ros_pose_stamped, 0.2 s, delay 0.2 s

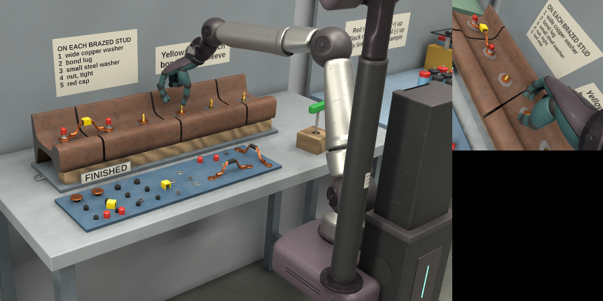R 663 95 952, -1 0 -100, 87 50 -1, 39, tips 15 20 124, 24 73 126, 6 74 125, -10 40 66, -22 39 59. Base. Camera -711 1003 1539, 71 -57 -41, -61 -79 4
pose: {position: {x: 0.6634, y: 0.0950, z: 0.9518}, orientation: {x: -0.500, y: -0.866, z: 0.002, w: 0.002}}
gripper: {position: 0.0390}
thumb: {thumb_x: 0.0146, thumb_y: 0.0197, thumb_z: 0.1244}
index: {index_x: 0.0238, index_y: 0.0734, index_z: 0.1258}
middle: {middle_x: 0.0060, middle_y: 0.0740, middle_z: 0.1248}
ring: {ring_x: -0.0101, ring_y: 0.0403, ring_z: 0.0659}
little: {little_x: -0.0218, little_y: 0.0391, little_z: 0.0592}
base: {forward: 0.0000, left: 0.0000, turn_left: 0.000}

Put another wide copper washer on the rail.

pose: {position: {x: 0.6153, y: 0.1971, z: 0.9616}, orientation: {x: -0.500, y: -0.866, z: 0.002, w: 0.002}}
gripper: {position: 0.0391}
thumb: {thumb_x: 0.0147, thumb_y: 0.0196, thumb_z: 0.1244}
index: {index_x: 0.0239, index_y: 0.0733, index_z: 0.1258}
ring: {ring_x: -0.0102, ring_y: 0.0406, ring_z: 0.0653}
little: {little_x: -0.0216, little_y: 0.0391, little_z: 0.0592}
base: {forward: -0.0002, left: 0.0000, turn_left: 0.000}
